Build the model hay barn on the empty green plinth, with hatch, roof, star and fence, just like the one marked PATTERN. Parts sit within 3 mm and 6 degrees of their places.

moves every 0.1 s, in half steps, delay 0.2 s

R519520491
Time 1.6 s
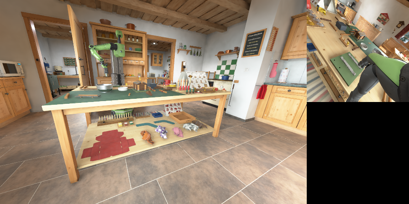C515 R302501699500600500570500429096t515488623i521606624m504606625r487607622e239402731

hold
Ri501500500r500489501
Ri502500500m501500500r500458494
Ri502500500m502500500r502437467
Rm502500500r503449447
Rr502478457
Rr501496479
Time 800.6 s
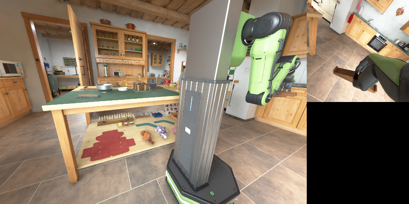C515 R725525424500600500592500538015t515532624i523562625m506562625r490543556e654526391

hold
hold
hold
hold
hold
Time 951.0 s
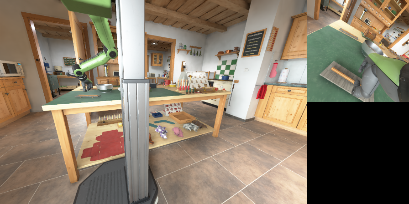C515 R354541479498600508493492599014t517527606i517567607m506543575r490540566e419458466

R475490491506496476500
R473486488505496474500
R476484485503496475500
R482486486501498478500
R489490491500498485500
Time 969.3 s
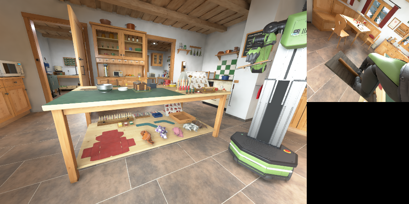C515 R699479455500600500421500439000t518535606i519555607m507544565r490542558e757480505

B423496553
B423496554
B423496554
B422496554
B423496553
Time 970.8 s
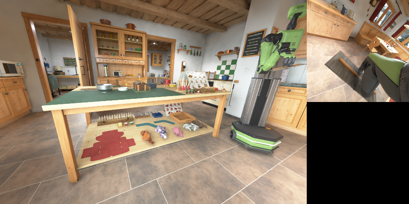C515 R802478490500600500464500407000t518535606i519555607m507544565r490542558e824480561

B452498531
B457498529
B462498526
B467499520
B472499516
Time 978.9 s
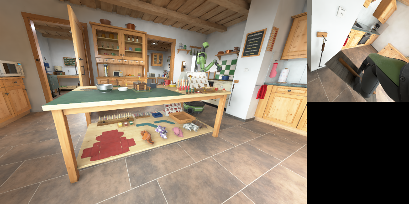C515 R845478807500600500577500436000t518535606i519555607m507544565r490542558e784480853

hold
hold
hold
hold
hold
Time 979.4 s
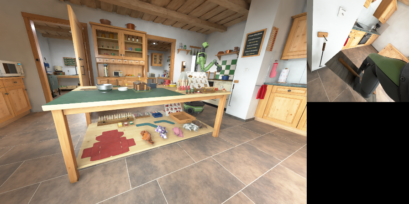C515 R845478807500600500577500436000t518535606i519555607m507544565r490542558e783480854

hold
hold
B499500501
B495500503
B490500508
B484500512
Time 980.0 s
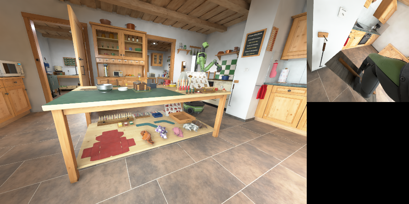C515 R845478808500600500577500436000t518535606i519555607m507544565r490542558e783480854

B478500516
B473500519
B468499523
B462499528
B457499530
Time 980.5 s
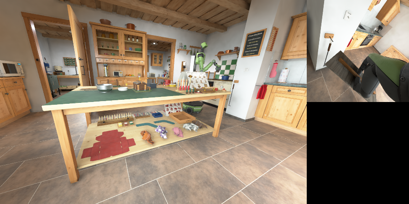C515 R843478818500600500581500441000t518535606i519555607m507544565r490542558e778480862

B452499533
R485500504 B448498539
B444498543
B441498545
R494498508 B437497548
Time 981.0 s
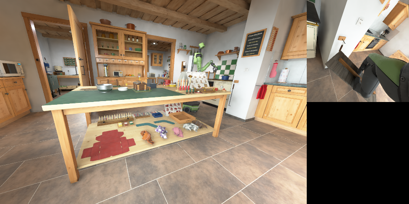C515 R839479837499600501587501451000t518535606i519555607m507544565r490542558e765480874

B434497553
B432496554
B430496555
B427496557
B425496557
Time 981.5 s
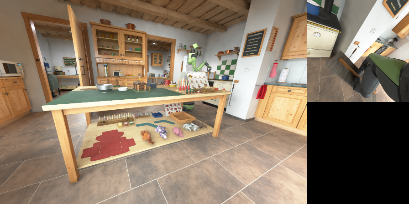C515 R821478869500600500594500467000t518535606i519555607m507544565r490542558e744480891

B424496559
B424496559
B423495560
B423495560
B423496558
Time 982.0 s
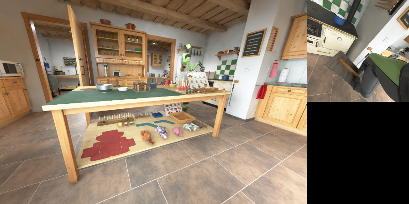C515 R796478900500600500599500488000t518535606i519555607m507544565r490542558e716480905

B424496556
Rt500504498i501496498 B424496555
B427496558
B430496555
Rt500503499m500500499r500501499 B432496553
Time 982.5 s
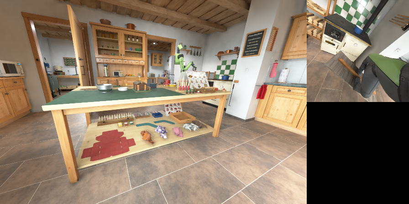C515 R761477934501600498600499509000t518535606i519555607m507544565r490542558e687480914

R503498449i500496498 B435496550
B438497547
B442497545
B446497542
B449497538
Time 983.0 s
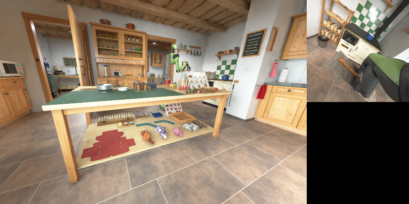C515 R729478948501600499596500528000t517535606i519555608m507544565r490543557e658480916

B453498533
B458498529
B464499525
R526504452 B469499521
B474499517
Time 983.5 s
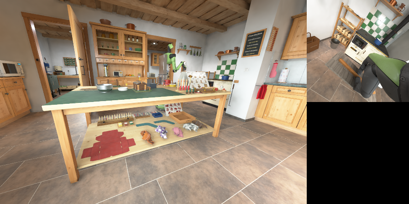C515 R704478955501600500591500542000t517535606i519555608m507544565r490543557e638480913

B479499513
B485499508
R526502457 B490500505
hold
hold
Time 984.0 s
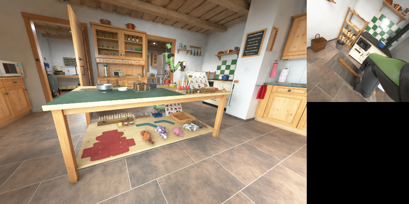C515 R690478956501600500588500548000t517535606i519555608m507544565r490543557e627480910

hold
hold
hold
hold
hold
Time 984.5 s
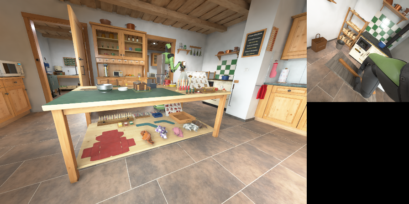C515 R690478956500600499588500548000t517535606i519555608m507544565r490543557e627480910

hold
hold
B498500500
B495500499
B490500498
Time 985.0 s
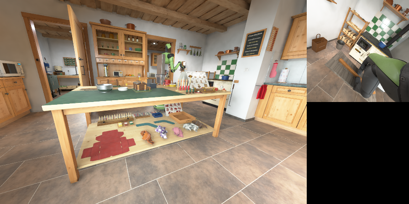C515 R690478956500600499588500548000t517535606i519555608m507544565r490543557e626480910

B486500497
B481500496
B477500495
B473500495
B469500494
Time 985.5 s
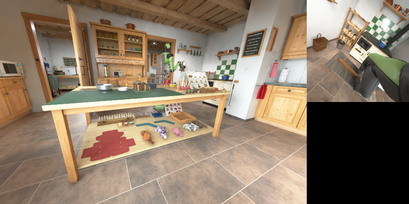C515 R685478954500600499588500548000t517535606i519555608m507544565r490543557e622480908

B465500494
B461501493
B458501493
B454501494
B450501495
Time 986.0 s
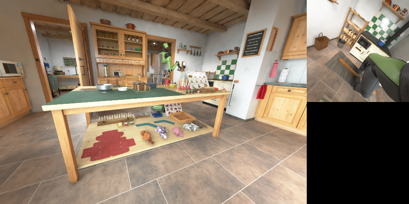C515 R671478944500600499588500547000t517535606i519555608m507544565r490543557e607480899

B447501495
B444501495
B441501495
B438501495
B435501495
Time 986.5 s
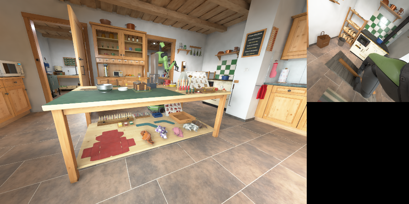C515 R648478929500600499589500545000t517535606i519555608m507544565r490543557e583480885

B432500495
B431500495
B429500494
B427501492
B425501492
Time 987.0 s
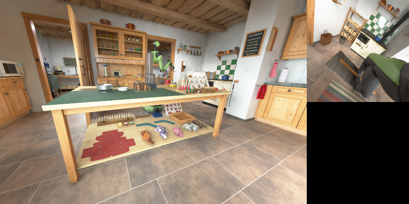C515 R618478912500600499590500543000t517535606i519555608m507544565r490543557e552480869

B424501493
B423500494
B422500494
B422501492
B421501491
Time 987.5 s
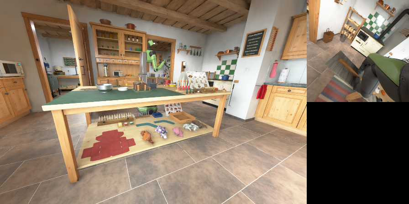C515 R583478892500600499591500540000t517535606i519555608m507544565r490543557e516480851

B421501493
B421500494
B421500493
B422501492
B423501491
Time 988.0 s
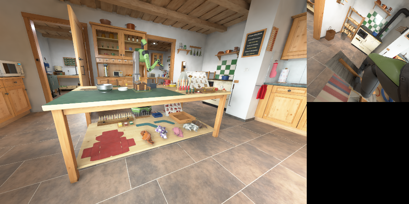C515 R545478872500600499593500538000t517535606i519555608m507544565r490543557e477480833

B424501493
B425500494
B426500494
B429500493
B431501492
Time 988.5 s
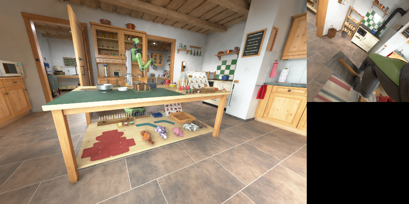C515 R505478852500600499594500535000t517535606i519555608m507544565r490543557e432480814

B433501493
B435500494
B438500496
B441500494
B443500494
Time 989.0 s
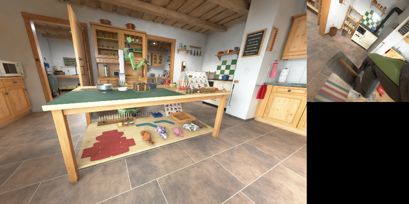C515 R472478837500600499594500533000t517535606i519555608m507544565r490543557e399480800

B447500495
B450500495
B454500495
B457500495
B461500496
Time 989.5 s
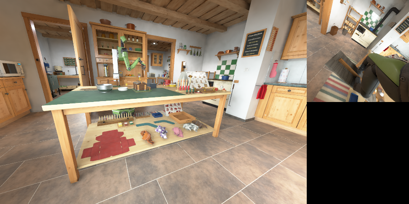C515 R445478825500600499595500531000t517535606i519555608m507544565r490543557e372480790

B465500496
B469500497
B472500497
B477500497
B481500498
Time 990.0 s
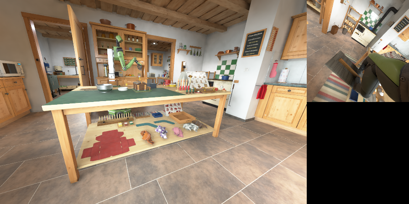C515 R427478817500600499595500530000t517535606i519555608m507544565r490543557e355480784

B485500499
B490500499
B494500499
hold
hold
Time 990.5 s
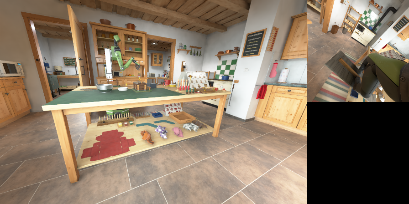C515 R419478814500600499596500529000t517535606i519555608m507544565r490543557e348480782

hold
B500500499
B500500493
B500500483
B500500471
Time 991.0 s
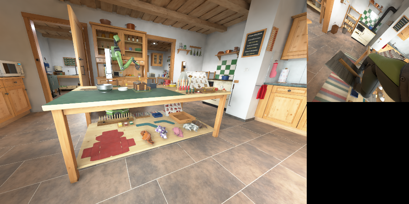C515 R419478814500600499596500529000t517535606i519555608m507544565r490543557e348480782

R515502447 B500500461
B500500452
B500500445
B500500437
B500500430
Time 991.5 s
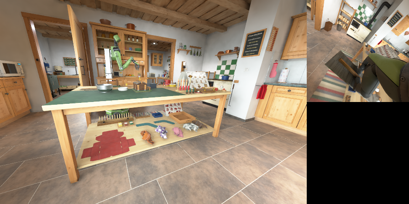C515 R419478801500600499598500518000t517535606i519555608m507544565r490543557e344480776

B500500425
R503502449 B500500421
B500500418
R504504458 B500500417
B500500417
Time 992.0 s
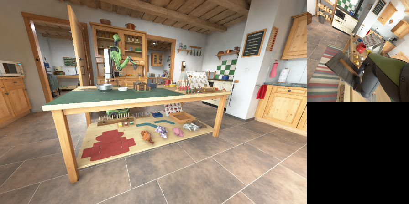C515 R410478766500600500599500490000t517535606i519555608m507544565r490543557e332480764

R504504476500500500500 B500500417
B500500419
B500500423
B500500429
B500500435
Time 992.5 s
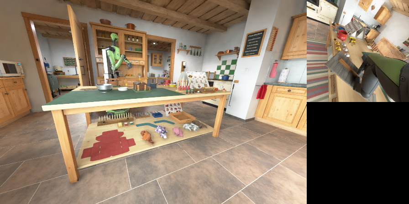C515 R390478730501600500592499461000t517535606i519555608m507544565r490543557e319479755

R502504495 B500500442
B499500450
B499500460
B500500469
B501500480
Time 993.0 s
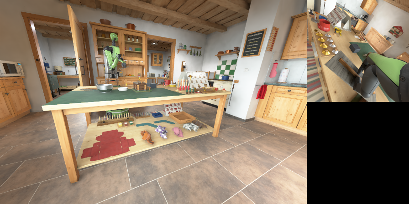C515 R371478713501600500582499442000t517535606i519555608m507544565r490543557e308479753

R503504497 B500500490
R503504497
hold
hold
hold
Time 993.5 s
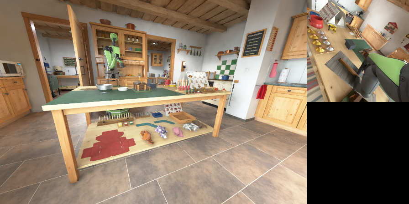C515 R367478709501600500579499438000t517535606i519555608m507544565r490543557e305479752

hold
R503504497
hold
hold
R503502499500500500500 B500500502
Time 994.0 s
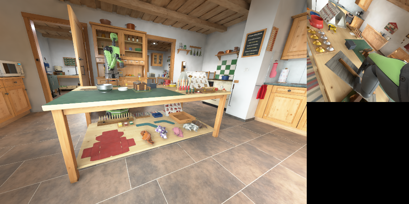C515 R367478709501600500579499438000t517535606i519555608m507544565r490543557e306479752

B500500511
B500500521
B500500523
hold
hold
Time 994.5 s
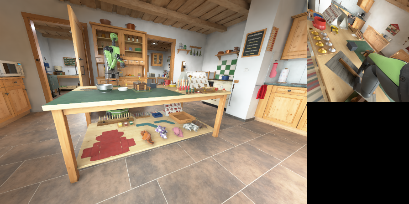C515 R370478712501600500581499441000t517535606i519555608m507544565r490543557e307479753

hold
R501510487501502503500 B500500500
R503518475499504506500
R504534456500508511500
R503548440502512516500
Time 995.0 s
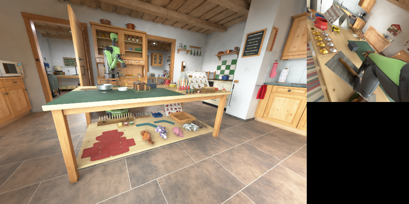C515 R372479711499600500581501441000t517535606i519555608m507544565r490543557e308479751

R496560426503514519500
R489566416502518521500t501504499i501495497
R483566411500520520500t501505498
R477562409500520520500i501494496m500501499r500500499
R469558412500520520500t501506497i501493495
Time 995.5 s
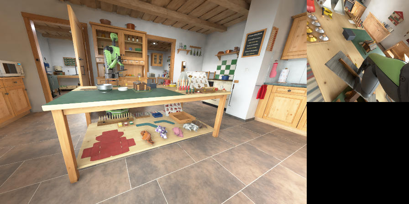C515 R369492695484599503572514432000t518535607i519554608m507544565r490543557e307477741

R463554411498522519500t501507497i502492495
R458550413499524517500m500500499
R455546414497524516500
R451544419497524516500
R451546423498522514500
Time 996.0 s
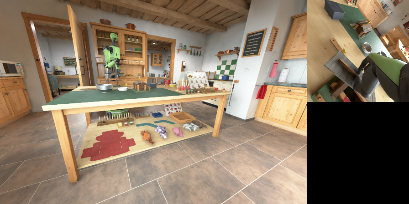C515 R356506669468594509552525418000t518536606i520554607m507545563r490543556e303470724

R462552439498518510500
R477558459498514505500
R493554481499508502500
R507542494
R514526502
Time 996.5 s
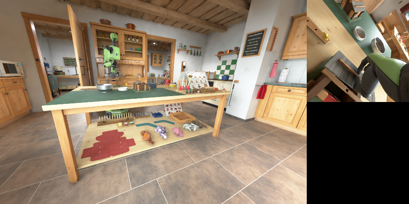C515 R344517655462592514538529412000t518536606i520554607m507545563r490543556e301466717

Rt501505498i500494496
Rt501503499i499497498
Rm500500501
Rr500500501
Rm500499502
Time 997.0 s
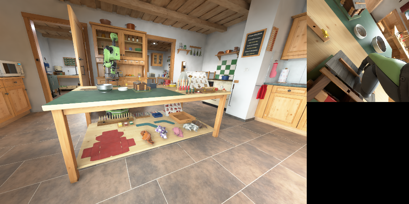C515 R343519655463592514538528412000t518535607i519554608m507545563r490543556e301467718

hold
hold
R519528502505496504500
R519544502509490509500
R519538502
Rt500504498i501495497
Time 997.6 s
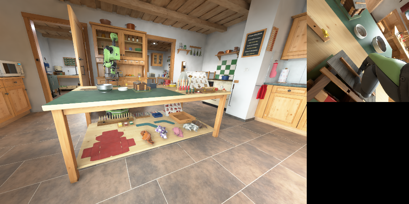C515 R343521655462591514538530413000t518535607i519555608m507544565r490543557e302466718

Rt500503499i501496498m500501499
R516510503
Rm500500501
hold
hold
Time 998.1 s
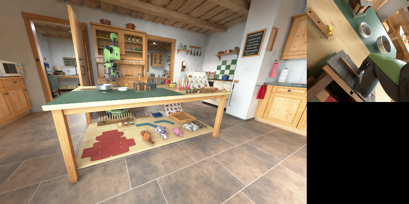C515 R343524655459590516541533415000t518535607i519554608m507545564r490543557e304466717

hold
hold
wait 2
R516512498501500503500
R516514498503502503500
R518518499
